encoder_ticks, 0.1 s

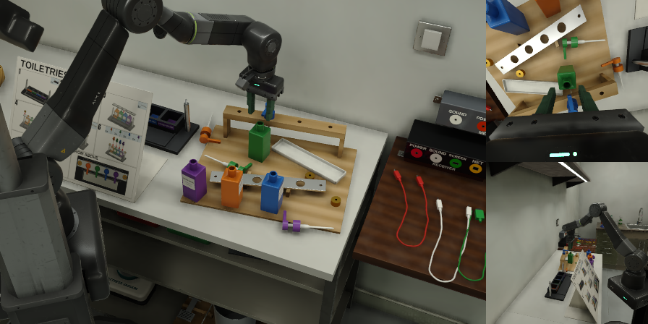R joints 66 52 60 0 68 160, 260 -596 1013, 0 0 -100, 71 70 0, 45. Torso joints 533. Base. Camera -1065 -189 2095, 71 -19 -67, -25 -97 1
2793,2637,2733,2050,2819,3868,45,533,0,0,2048

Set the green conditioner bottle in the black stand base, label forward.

2793,2644,2736,2050,2810,3869,42,533,0,0,2048
